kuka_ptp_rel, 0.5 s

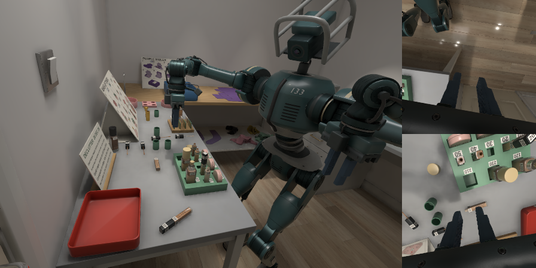R joints 102 48 -93 100 100 -87 71, 478 -194 979, 6 12 -99, 32 94 13, 24. L joints 103 81 -76 127 109 -110 29, 310 331 1034, 0 0 -100, 35 94 0, 28. Torso joints 338. Base. Camera 829 479 1305, -53 -73 -43, -84 54 11

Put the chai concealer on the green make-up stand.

R: PTP_REL {A1 -8.57, A2 1.34, A3 0.63, A4 -13.68, A5 12.71, A6 9.83, A7 20.82}
L: PTP_REL {A1 0.08, A2 0.03, A3 0.09, A4 -0.12, A5 0.11, A6 -0.13, A7 -0.09}
SET_torso({t1 -1.1})
